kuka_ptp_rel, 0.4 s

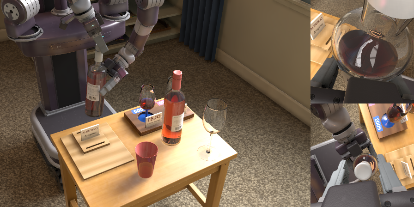R joints -40 -7 22 135 43 16 -80, 259 30 772, 13 35 -93, 98 -18 7, 53. L joints 0 43 51 114 -67 -69 -30, 261 -2 597, 15 -86 -49, -98 -18 0, 75. Torso joints 468. Base. Camera 1357 -473 1416, -66 46 -60, 54 84 5

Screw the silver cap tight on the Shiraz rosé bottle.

R: PTP_REL {A1 -7.82, A2 10.82, A3 -12.43, A4 -0.82, A5 -41.57, A6 7.70, A7 30.82}
L: PTP_REL {A1 -0.04, A2 -0.37, A3 -0.06, A4 0.36, A5 0.02, A6 0.02, A7 0.07}
L: GRIP(66.0)
SET_torso({t1 -1.7})
